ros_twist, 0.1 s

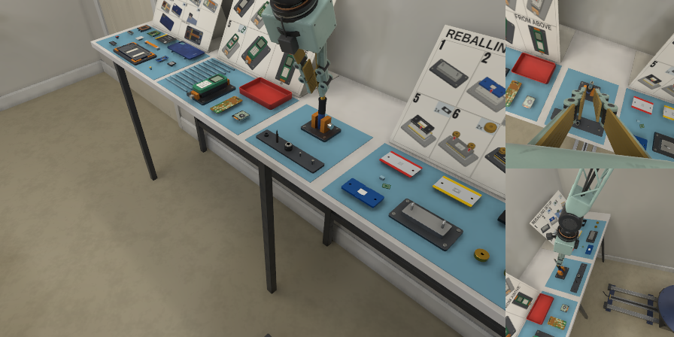R 989 175 159, 40 7 -91, 20 -98 1, 20. Base. Camera 338 -377 640, 46 59 -66, 75 -66 -6

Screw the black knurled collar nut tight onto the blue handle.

twist: {linear: {x: -0.094, y: 0.004, z: -0.026}, angular: {x: -0.32, y: 0.20, z: 0.70}}
gripper: {position: 0.031}
cmd_vel: {linear: {x: 0.000, y: 0.000}, angular: {z: 0.00}}
